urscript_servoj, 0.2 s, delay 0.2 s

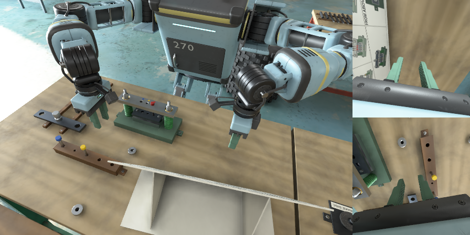R joints 122 27 -92 77 95 -92 -40, 592 -158 149, -1 0 -100, 100 0 -1, 32. L joints 133 49 -107 107 99 -83 -35, 494 250 133, 0 0 -100, -100 0 0, 38. Torso joints 406. Base. Camera 931 205 617, -67 -22 -71, -35 94 4
servoj([2.1353, 0.4656, -1.6105, 1.3384, 1.6637, -1.5982, -0.6982]) # right
rq_move(182) # right
servoj([2.3180, 0.8563, -1.8677, 1.8635, 1.7213, -1.4413, -0.6027]) # left
rq_move(167) # left
set_torso([0.406])
set_base([0.000, 0.000, 0.0000])

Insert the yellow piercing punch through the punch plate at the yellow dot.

servoj([2.0673, 0.3699, -1.6430, 0.9665, 1.6291, -1.5362, -0.9769]) # right
servoj([2.3205, 0.8577, -1.8665, 1.8657, 1.7224, -1.4430, -0.6019]) # left
set_base([0.000, 0.000, -0.0001])
